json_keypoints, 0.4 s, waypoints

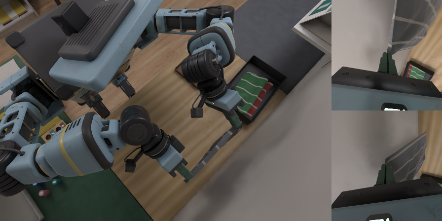R 615 -46 457, 76 9 -65, -65 9 -75, 2. L 613 160 456, 75 8 -65, -66 9 -75, 1. Base. Camera 583 -92 1004, -24 23 -94, 69 72 0
{"right": {"points": [524.8, -56.2, 534.6, 622.6, -46.5, 464.9, 608.4, -44.6, 448.6]}, "left": {"points": [522.9, 151.1, 534.4, 606.1, 161.3, 447.9, 620.2, 159.4, 463.9]}, "base": [0.0, 0.0, 0.000]}

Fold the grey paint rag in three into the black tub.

{"right": {"points": [524.7, -55.1, 534.6, 623.5, -45.7, 465.9, 607.4, -43.6, 447.5]}, "left": {"points": [522.8, 152.1, 534.3, 606.4, 162.2, 448.2, 620.0, 160.4, 463.6]}, "base": [-0.8, 26.7, 0.000]}
